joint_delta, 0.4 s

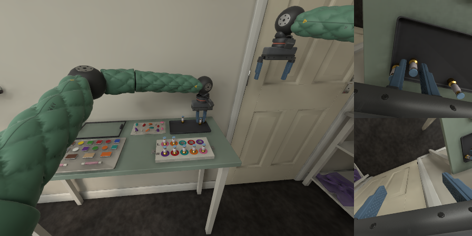R joints 129 50 -113 89 -66 99 -145, 801 -383 296, 0 0 -100, 0 100 0, 110. L joints 104 15 -103 84 -76 81 -105, 833 -90 37, 0 0 -100, -16 99 0, 27. Torso joints 449. Camera 154 2 434, 87 6 -50, 7 -100 0

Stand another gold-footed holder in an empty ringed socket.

L500500500499501501500482
